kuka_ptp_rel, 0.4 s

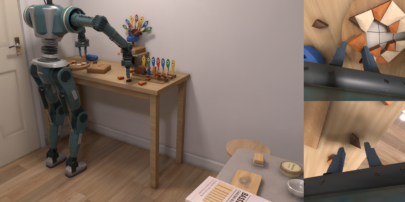R joints 81 108 -119 106 -98 54 -133, 209 -550 47, 0 0 -100, -74 -67 0, 44. L joints 70 32 -92 109 -110 83 -36, 386 86 92, 0 -1 -100, -91 41 0, 36. Torso joints 478. Base. Camera -1414 -1844 643, 78 52 -36, 56 -83 0

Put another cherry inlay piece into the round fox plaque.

R: PTP_REL {A1 0.01, A2 0.06, A3 0.08, A4 0.06, A5 -0.01, A6 0.10, A7 0.00}
L: PTP_REL {A1 -4.55, A2 0.24, A3 0.05, A4 6.97, A5 -5.30, A6 2.25, A7 30.13}
L: GRIP(33.2)
